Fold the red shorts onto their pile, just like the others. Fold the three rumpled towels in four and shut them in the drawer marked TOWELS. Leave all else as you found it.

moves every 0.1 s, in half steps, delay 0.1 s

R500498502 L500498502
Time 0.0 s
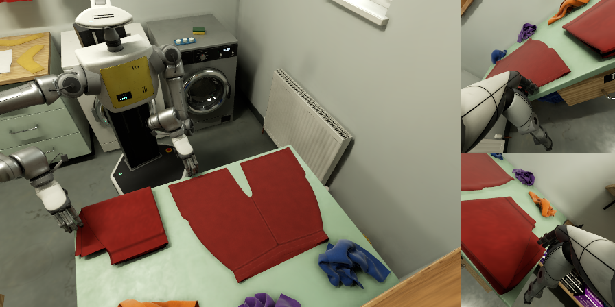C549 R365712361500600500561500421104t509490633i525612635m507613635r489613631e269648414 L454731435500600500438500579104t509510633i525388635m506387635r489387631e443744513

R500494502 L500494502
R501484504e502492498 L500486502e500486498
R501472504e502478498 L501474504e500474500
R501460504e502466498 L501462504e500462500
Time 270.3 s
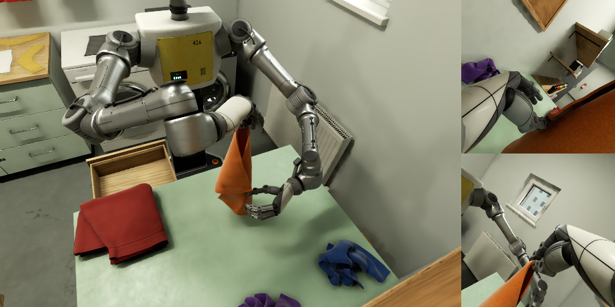C549 R513613381539582543555443561000t517541635i525553636m509557636r489551631e410614380 L523684363404525512513500599038t514476634i525422636m507422635r489422632e579657468

Rt507546475 L485500517
Rt507546475 L482496514
Rt507546475 L479492508e499496496
Rt507546475 L479492506e499494494
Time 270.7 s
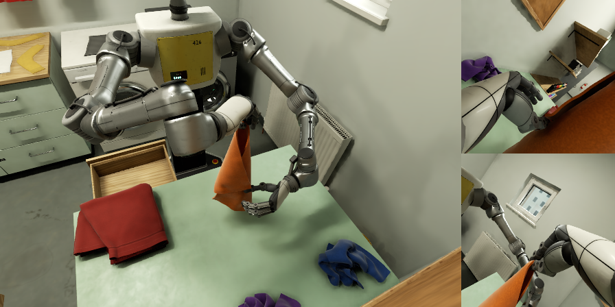C549 R513613381539582543555443561000t517541635i525553636m509557636r489551631e410614380 L520684365404525512512499599038t514476634i525422636m507422635r489422632e580658471

Rt507546475 L480490504
Rt507546475 L486490503
Rt507546475 L492492502
Rt507546475
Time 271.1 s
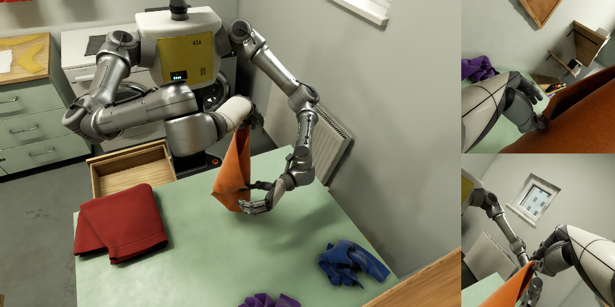C549 R513613381539582543555443561000t517541635i525554636m509557636r489551631e410614380 L517683366404525512513500599038t514476634i525422636m507422635r489422632e581656471

Rt507546475
Rt507546475
Rt507546475
Rt507546475
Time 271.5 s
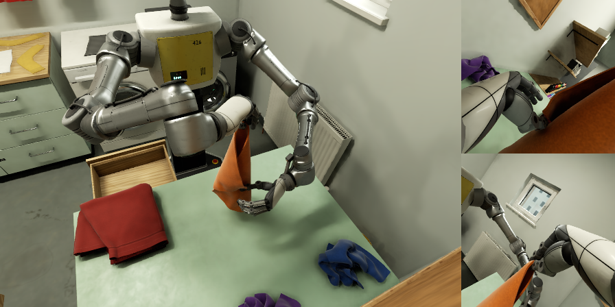C549 R513613381539582543555443561000t517541635i525554636m509557636r489551631e410614380 L517683366404525512513499599038t514476634i525422636m507422635r489422632e581656470

Rt507546475
Rt507546475
Rt507546475
Rt507546475
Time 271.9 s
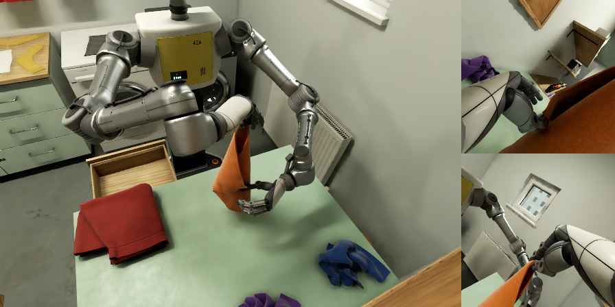C549 R513613381539582543555443561000t517541635i525554636m509557636r489551631e410614380 L517683366404525512513499599038t514476634i525422636m507422635r489422632e581656470

Rt507546475
Rt507546475
Rt507546475
Rt507546475
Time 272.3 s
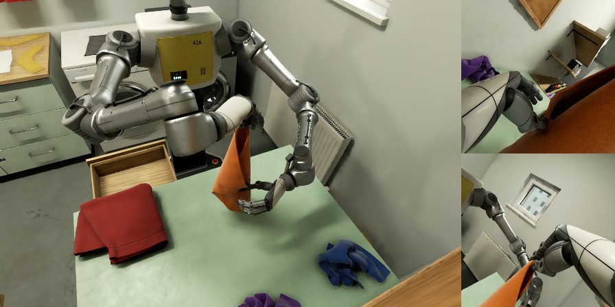C549 R513613381539582543555443561000t517541635i525554636m509557636r489551631e410614380 L517683366404525512513499599038t514476634i525422636m507422635r489422632e581656470

Rt507546475
Rt507546475
Rt507546475
Rt507546475
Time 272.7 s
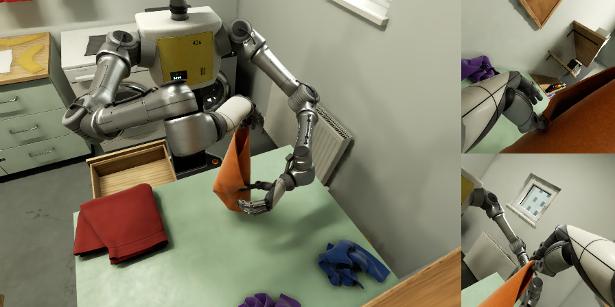C549 R513613381539582543555443561000t517541635i525554636m509557636r489551631e410614380 L517683366404525512513499599038t514476634i525422636m507422635r489422632e581656470

Rt507546475
Rt507546475
Rt507546475
Rt507546475 L496498503
Rt507546475 L492498502
Rt507546475 L486498501
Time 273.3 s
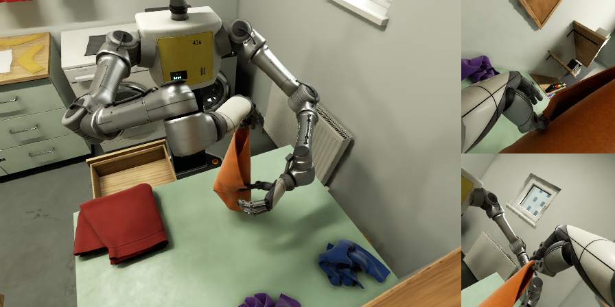C549 R513613381539582543555443561000t517541635i525554636m509557636r489551631e410614380 L517683366404525512513499599038t514476634i525422636m507422635r489422632e581656470

Rt507546475 L480496500
Rt507546475 L478496500
Rt507546475 L476496501
Rt507546475 L476496501
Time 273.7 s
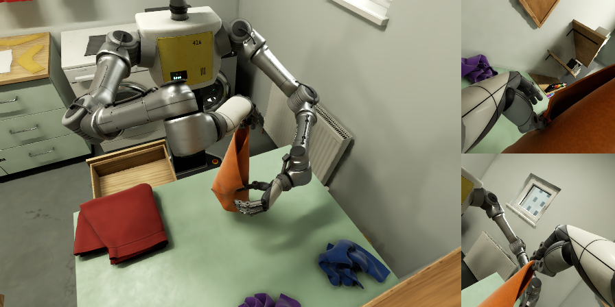C549 R513613381539582543555443561000t517541635i525554636m509557636r489551631e410614380 L514683365404525512513499599038t514476634i525422636m507422635r489422632e581656470

Rt507546475 L480496500
Rt507546475 L486496501
Rt507546475
Rt507546475
